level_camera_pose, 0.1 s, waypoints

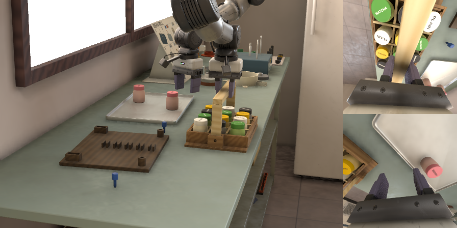R 62 434 1922, 0 100 1, -73 -1 69, 60. L 171 399 1704, 2 100 5, -97 0 26, 27. Base. Camera 539, 0 27 96, 100 -2 0
R516608730500600501427499569060 L543600676502600505403500526027 B500500500

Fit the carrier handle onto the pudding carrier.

R516608730500600501428500569060 L543600676502600505403501526045
